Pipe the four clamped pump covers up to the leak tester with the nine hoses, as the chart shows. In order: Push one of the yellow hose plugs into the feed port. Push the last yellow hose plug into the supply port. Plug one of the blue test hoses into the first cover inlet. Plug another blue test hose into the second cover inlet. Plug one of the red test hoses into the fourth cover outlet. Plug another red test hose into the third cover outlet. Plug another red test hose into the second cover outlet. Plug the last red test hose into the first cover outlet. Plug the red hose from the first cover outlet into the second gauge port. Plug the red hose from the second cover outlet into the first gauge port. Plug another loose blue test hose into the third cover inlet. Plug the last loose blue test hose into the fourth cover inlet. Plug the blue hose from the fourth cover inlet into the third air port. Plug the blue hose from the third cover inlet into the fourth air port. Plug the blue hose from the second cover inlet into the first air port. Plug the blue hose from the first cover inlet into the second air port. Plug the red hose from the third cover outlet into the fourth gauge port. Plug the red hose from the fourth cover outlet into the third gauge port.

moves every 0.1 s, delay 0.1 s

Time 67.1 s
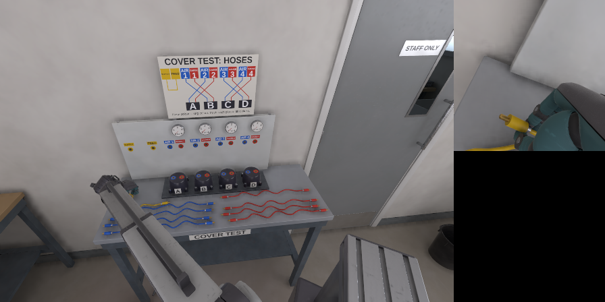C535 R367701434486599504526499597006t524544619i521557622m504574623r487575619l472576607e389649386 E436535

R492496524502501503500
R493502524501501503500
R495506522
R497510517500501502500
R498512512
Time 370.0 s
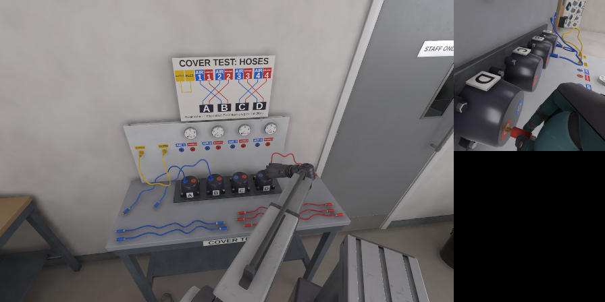C535 R558681463492552585401503489000t518540620i516561622m506535581r492530575l483528570e576646404 E436535

R499503500
R499504500
R500504501
R500505501
R500506501
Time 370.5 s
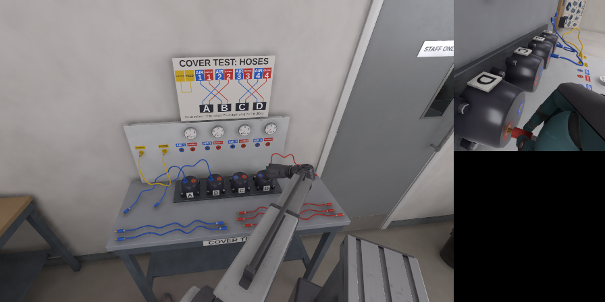C535 R558681463492552585401503489000t517541620i516562622m506535581r492530575l483528570e576647405 E436535

hold
hold
hold
hold
hold
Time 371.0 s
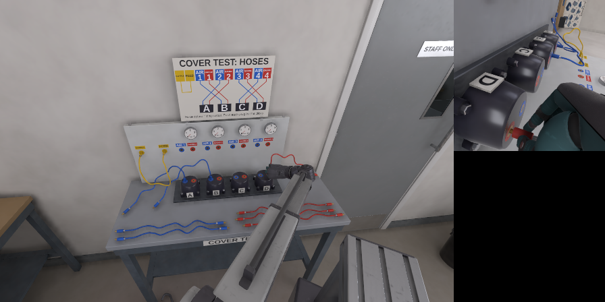C535 R558682463492552585401503489000t517541620i516562622m506535581r492530575l483528570e576648405 E436535

hold
hold
hold
hold
hold
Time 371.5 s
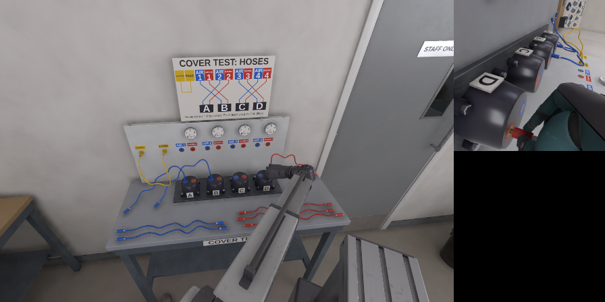C535 R558682463492552585401503489000t517541620i516562622m506535581r492530575l483528570e576648405 E436535

hold
Rt502524486i505470488l501501502
Rt501512494i503485496r500500499l500500501
R500502502t500499500i500501500r500500501l501500500
R500501502r500500501l501500500
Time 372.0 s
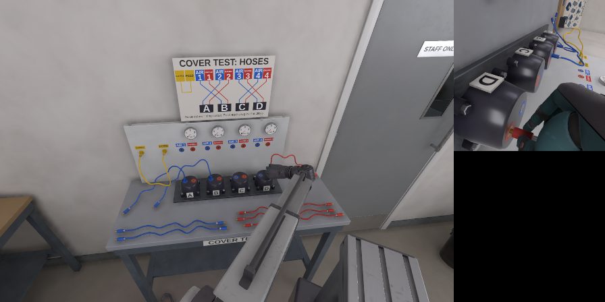C535 R558682463492552585401503489000t516540620i516562622m506535581r492530575l482527570e576648405 E436535

R499500501r500500499l501500500
R499499500500500500500t501500500i499500500r500500499
R499498499t501499500i500501500l500500499
R499497497t500494500i499505501m500500501l500501500
R499496494t499489501i499505501m500501503r499501501
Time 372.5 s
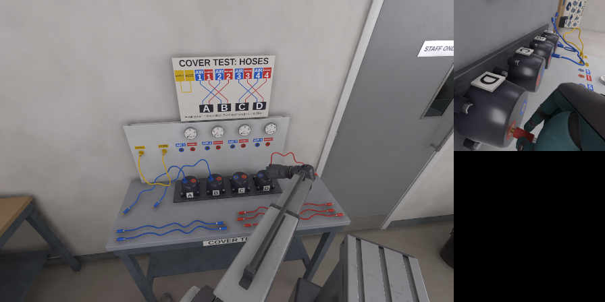C535 R558682463492552585401503489000t517538620i515565622m506535581r492530576l482527569e576648404 E436535

R500495488t499491501i500504500r499501502l500503503
R501494484i500501500m500501503l500503502
R501493482i500498500m500501503l500502500
R500494484l501501500
R500496490l501501500
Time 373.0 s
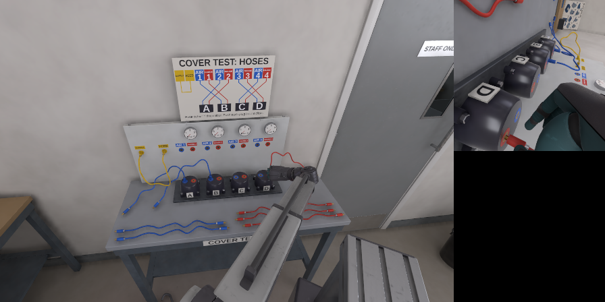C535 R559680457492552585401503489009t515529621i515569623m506536585r491531578l481530571e576646398 E436535

R499498496
Rl501501500
Rl501501500
hold
Rl500501500
Rt506498501i504501501m500496504r500497505l502498503
Ri506502501m500501508r499502510l502499505
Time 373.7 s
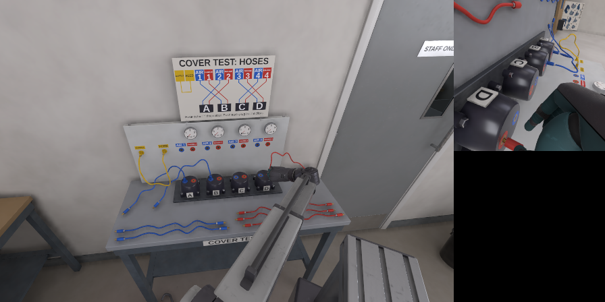C535 R559679454492552585401503489008t515528621i515567623m506536586r491531578l482531570e576645396 E436535

Rm499512515r498510516l499505511
Rm499513515r498511516l497508513
Rm499515514r499513515l496509513
Rm499517512r499515513l497510511
Rm499517511r499517512l499508509
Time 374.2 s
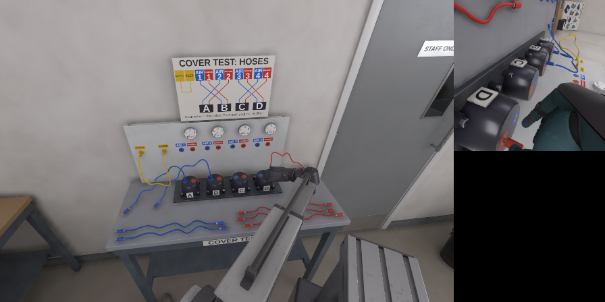C535 R559679454492552585401503489017t521526622i521569624m505547604r489541598l480537585e576645396 E436535

Rm499514509r499517510l499507507
Rm500509506r499513507l500505505
Rm500507505r500509506l499505505
Rm500506505r500507505l500504504
Rm500506505r500506504l499504504
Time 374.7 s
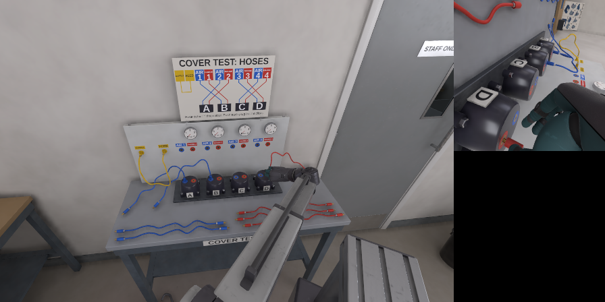C535 R559679454492552585401503489027t521526622i521569624m504567618r488563612l478547596e576645396 E436535

Rm500505504r499506504l500504504
R499499500499500500500m500503502r499507504l499504504
R499497504495499500500l499505503
R498495508490498500500l499505503
R498493511486498500500l499506503
